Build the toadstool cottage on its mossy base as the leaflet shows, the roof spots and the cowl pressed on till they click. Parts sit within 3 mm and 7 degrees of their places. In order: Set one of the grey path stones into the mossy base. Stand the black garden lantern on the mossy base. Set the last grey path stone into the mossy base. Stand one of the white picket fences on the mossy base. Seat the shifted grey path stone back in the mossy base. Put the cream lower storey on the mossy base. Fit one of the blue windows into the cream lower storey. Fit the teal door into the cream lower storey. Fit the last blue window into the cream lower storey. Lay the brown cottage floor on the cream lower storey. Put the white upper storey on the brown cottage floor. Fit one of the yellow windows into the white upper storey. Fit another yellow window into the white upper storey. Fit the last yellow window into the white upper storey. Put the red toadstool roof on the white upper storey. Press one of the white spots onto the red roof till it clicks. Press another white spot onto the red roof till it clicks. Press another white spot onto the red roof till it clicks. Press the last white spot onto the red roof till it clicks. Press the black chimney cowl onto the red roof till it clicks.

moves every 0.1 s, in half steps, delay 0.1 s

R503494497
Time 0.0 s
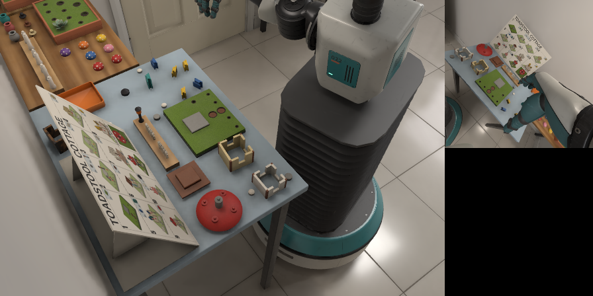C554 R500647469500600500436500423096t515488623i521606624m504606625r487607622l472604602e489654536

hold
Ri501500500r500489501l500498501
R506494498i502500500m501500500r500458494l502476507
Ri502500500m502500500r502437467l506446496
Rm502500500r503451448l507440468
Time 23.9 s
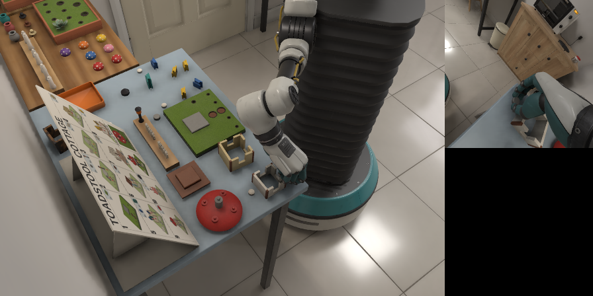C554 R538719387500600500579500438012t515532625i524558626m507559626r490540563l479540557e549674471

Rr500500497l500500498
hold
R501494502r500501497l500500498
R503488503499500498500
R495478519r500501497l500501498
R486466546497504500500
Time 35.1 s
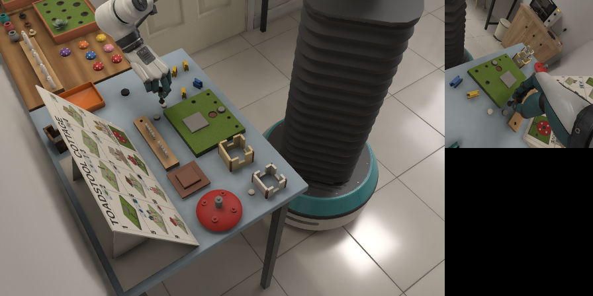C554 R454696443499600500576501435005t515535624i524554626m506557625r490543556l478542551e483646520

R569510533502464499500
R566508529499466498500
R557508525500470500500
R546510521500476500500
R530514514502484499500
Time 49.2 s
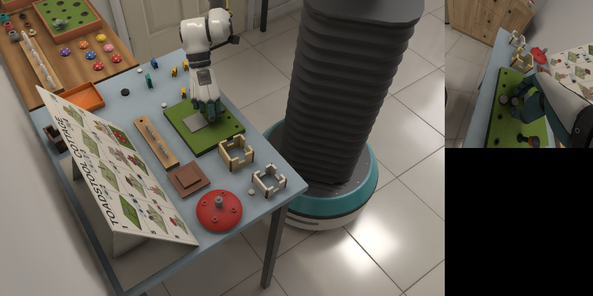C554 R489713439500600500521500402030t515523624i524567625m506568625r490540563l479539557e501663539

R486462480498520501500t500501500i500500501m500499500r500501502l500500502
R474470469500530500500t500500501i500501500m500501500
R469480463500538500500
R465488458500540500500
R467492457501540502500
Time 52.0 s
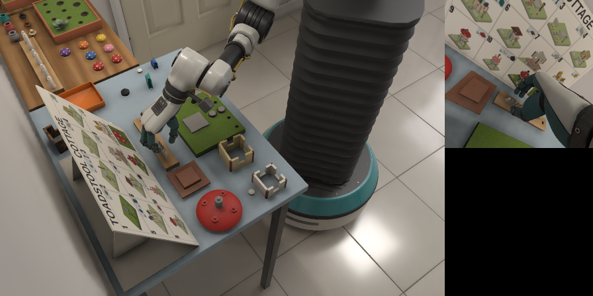C554 R458706405499600500415499447027t515526625i524568625m506567625r490540566l478539560e521674486

hold
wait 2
R499502498500502497500t500505499i500496500m500496500
R495508497500504497500
R495520497t500502499i500499500m500499500
R497528500t500505499i500499500m500499500r500500499l501500499
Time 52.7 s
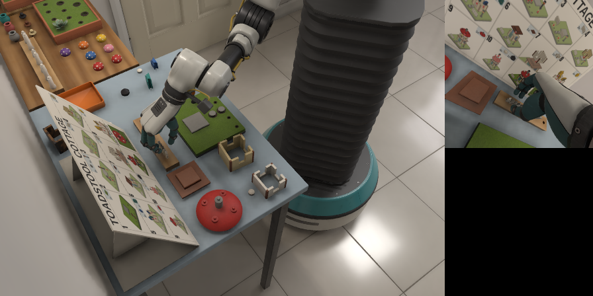C554 R458707404501600500415501448021t515529624i524565625m506564625r490540566l478539560e520674485

R501528502t500498500i500501500m500501500r500499500l501500500
R503520500t500502500i500498500m500498500r500500499l500500499
R504512502t500506499i500496499m500496499r500500498l500501498
Rt501510497i499495498m500495498r500500497l501500497
Rt500497501i500501501m500501501r500500501l500500501
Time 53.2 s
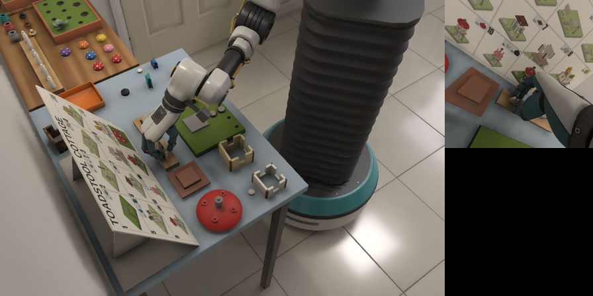C554 R457713404501600500415501448015t515532624i524563625m506563625r490540565l479539558e521674485

Rt499494501i500502501m500503501
Rt499494502l500500502
Rr500500501
hold
hold
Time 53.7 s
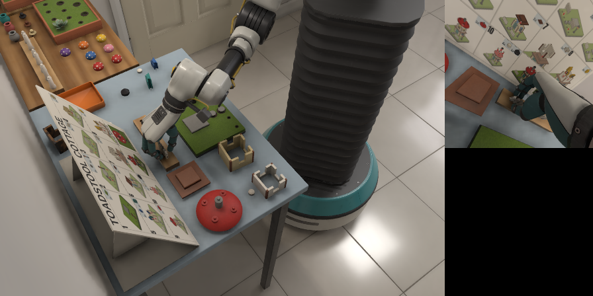C554 R457713404501600500415501448018t515530624i523563625m506563625r490540566l479539559e521674485

hold
Rt500502500m500499500
Rt500505500i500496500m500496500
Rt500505500m500496500
Rt500505500i500496500m500495500
Rt500505500i500496500m500495500
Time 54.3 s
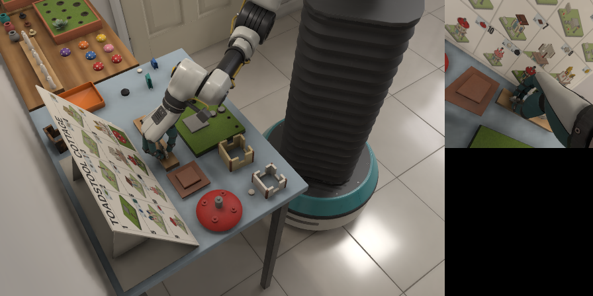C554 R457713404501600500415501448011t515534624i523560625m506560625r490540566l479539559e521674485

Rt500505500i500496500m500495500
Rt500505500i500496500m500495500
Rt500500499i500495500m500501500
Rt501507497i500498499m500498498
Rt501514495i499496498m500494497r500500497l500500498
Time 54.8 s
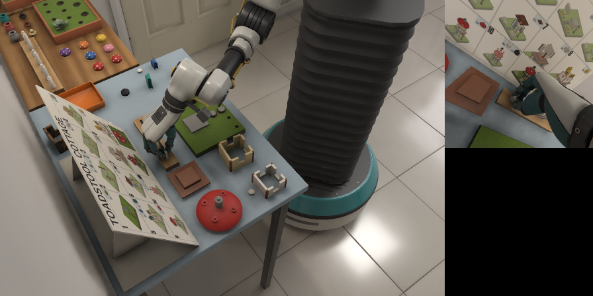C554 R457713404501600500415500448003t515538625i524556626m506556626r490540566l479539559e521674485

R503496500t502519493i498494497m500491496l501500497
Rr500500497
Ri498492497r500500497l501501497
Rt502516494r500500497
Rr500500497l500500498
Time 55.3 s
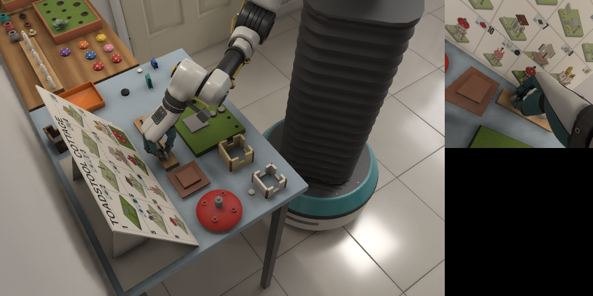C554 R457713404501600500415501448001t515540624i523556625m507556625r490540562l479539556e521674485

Ri499492497r500500497l500500498
R501490502498500501500
R501478502r500501498l500501498
R509458511
R520436527
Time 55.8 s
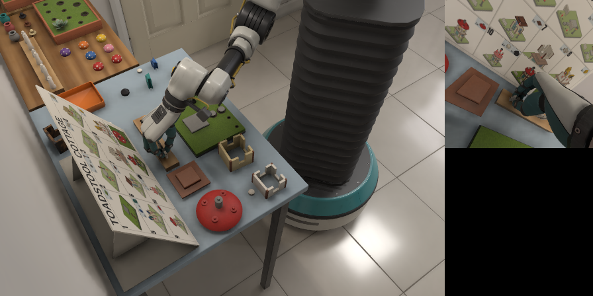C554 R457713404500600500415500448001t515540624i523556625m507556625r490540558l479540553e521674485

R537424550r499501499l500501499
R549420571
R560432588501498502500
R568452597r500501499
R571472605
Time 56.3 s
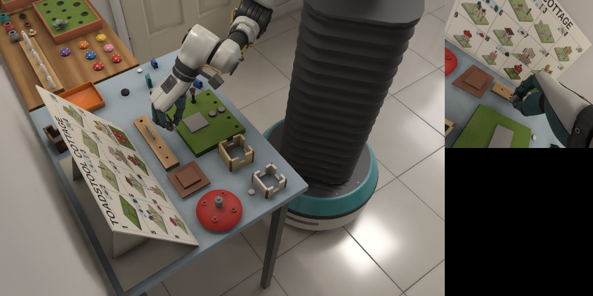C554 R466696417499600499415499448001t515540624i523556625m507556625r490541557l478541551e520678497

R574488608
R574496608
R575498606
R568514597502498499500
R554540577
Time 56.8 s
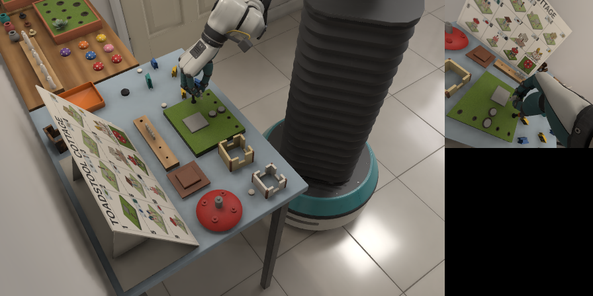C554 R481693439499600499415499447001t515540624i523556625m507556625r490542556l478541551e523681525

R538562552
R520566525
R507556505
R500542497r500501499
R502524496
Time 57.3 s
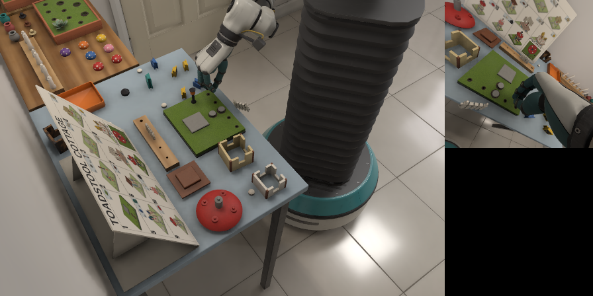C554 R490706454499600500416499447000t516545622i523553624m507552624r490542556l478541551e533681541

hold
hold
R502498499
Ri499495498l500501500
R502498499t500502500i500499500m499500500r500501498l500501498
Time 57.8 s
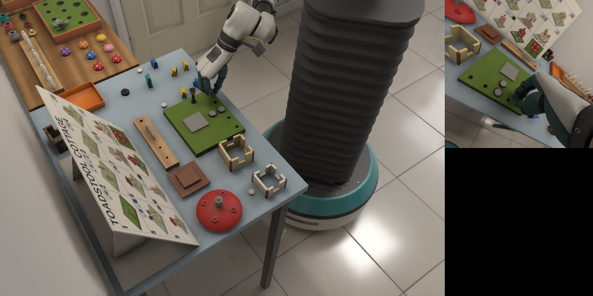C554 R490709453499600500416499446000t516545622i523553624m507552624r490543556l478541551e535681541

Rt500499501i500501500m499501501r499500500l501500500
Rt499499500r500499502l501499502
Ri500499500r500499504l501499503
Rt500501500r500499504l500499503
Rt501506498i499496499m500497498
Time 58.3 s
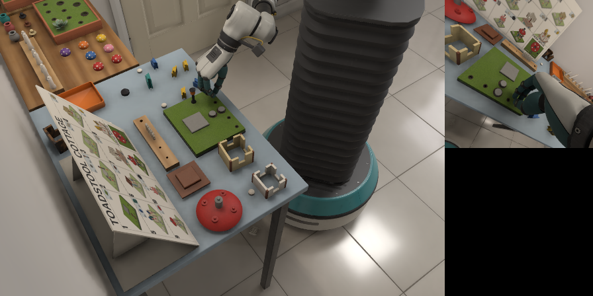C554 R490709454499600500416499446000t515544623i523555625m506553625r490542557l479541552e535681541

Rt501512495i499494497m500494497r500500501
Rr500501498l501501498
Rt500502500i500499500m500499500
R499496496t500498501i500500501m500501501l500500498
R485494476t500496501i500502501m500503501r500499501l501499501
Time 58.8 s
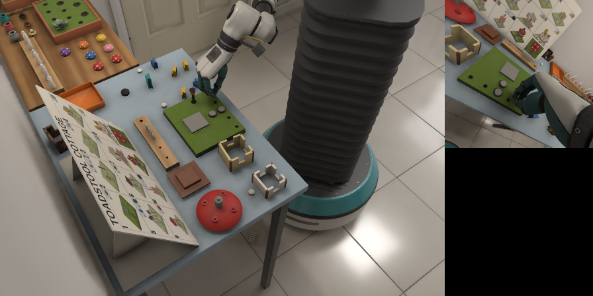C554 R490709453499600500416499446000t516545623i524554625m506552624r490543558l479541552e535681541

R468490452502500499500t500491501i500505500m500507501l500499502
R447486427t499488501i500508500m500510501r500498506l500499505
R434482414t500489501i500507500m500508500r500499504
R424482412t500494500l500500502
R419482419i500502500r500500502l500500502
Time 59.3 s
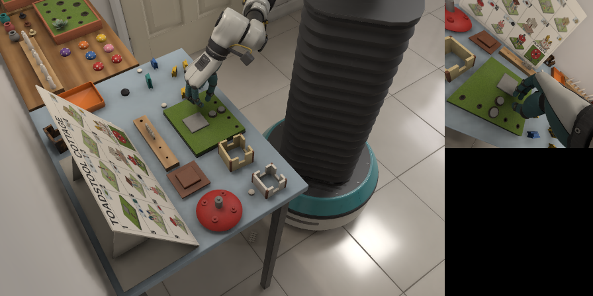C554 R481707442500600500416500446014t515533624i524561625m506562625r490540562l478540556e527682528

R414484431r500500502
R406484440r500500502
R404488450r500500502l501500501
R410492458
R430502469498500501500
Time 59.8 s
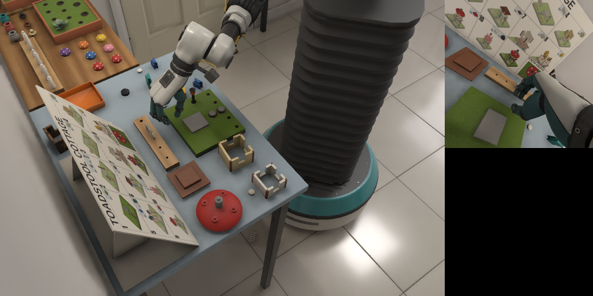C554 R459704425501600501416501447018t515531624i524563625m506563625r490540565l478540558e514677508

R452510480l500499501
R477512491
hold
hold
hold
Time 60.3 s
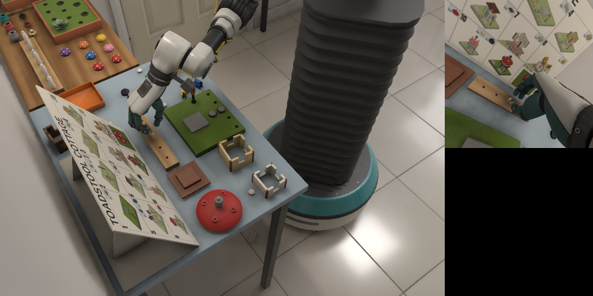C554 R448706420501600501416501446018t515531624i524563625m506563625r490540566l478539560e510673501

R500500500498498501500
R496506498498496501500
R496518498
R499528498
R503528500
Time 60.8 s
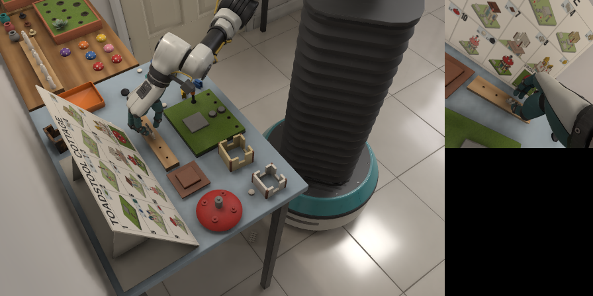C554 R447708420500600500416500445018t515531624i524563625m506563625r490540566l478539560e510673502

R503522500
R504510502
hold
R501498502
hold
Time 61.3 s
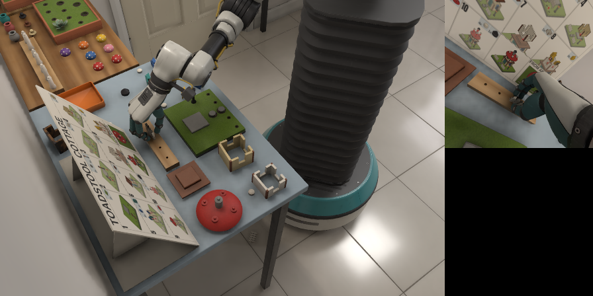C554 R447713420500600500416500445018t515531624i524563625m506563625r490540566l478539560e511674501

hold
Rt500504500i500495500m500496500
hold
Rt500504500i500495500m500495500
Rt500504500i500495500m500495500
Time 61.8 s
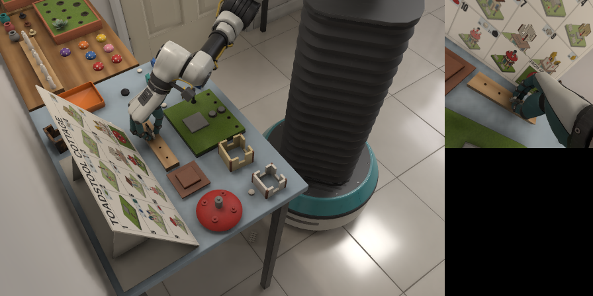C554 R447713420500600500416500445012t515533624i524560625m506561625r490540566l478539560e511674501

Ri500495500m500495500
Rt500504500i500494500m500495500
Rt500499500m500495500
Rt500503499i499498499m500499499
Rt501511497i498496498m500497498r500500498l500501498
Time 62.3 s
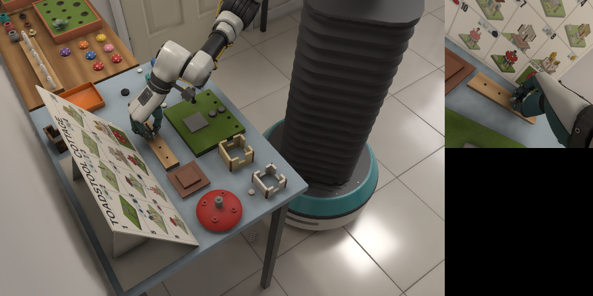C554 R447713420500600500416500445004t515535625i524553626m506554626r490540566l478539560e511674501

Rt501518494i498494497m500495497r500500497l501500497
Rt502518493i498492496m500493496r500500497l501501497
Ri498490496m499492496r500500497l501501497
Rr500500497
Rr500500497l500500498
